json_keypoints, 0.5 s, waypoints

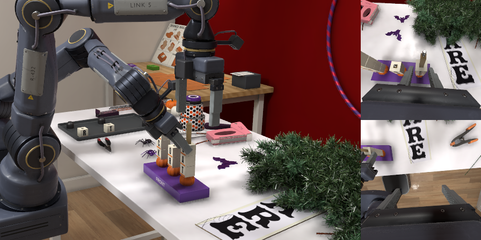R 321 -501 302, 0 0 -100, 0 -100 0, 110. L 438 -277 143, 64 -6 -77, -9 -100 0, 39. Base. Camera -254 -1316 571, 53 80 -27, 84 -54 3
{"right": {"points": [321.6, -501.4, 422.3, 321.3, -436.3, 302.4, 321.3, -566.3, 302.3]}, "left": {"points": [360.9, -270.0, 235.3, 434.9, -306.4, 143.3, 440.4, -247.7, 143.4]}, "base": [0.0, 0.0, 0.000]}

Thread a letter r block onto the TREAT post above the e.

{"right": {"points": [321.1, -501.3, 422.3, 321.0, -436.3, 302.3, 321.0, -566.3, 302.4]}, "left": {"points": [318.0, -207.0, 244.2, 398.0, -227.4, 152.3, 391.3, -168.8, 152.3]}}
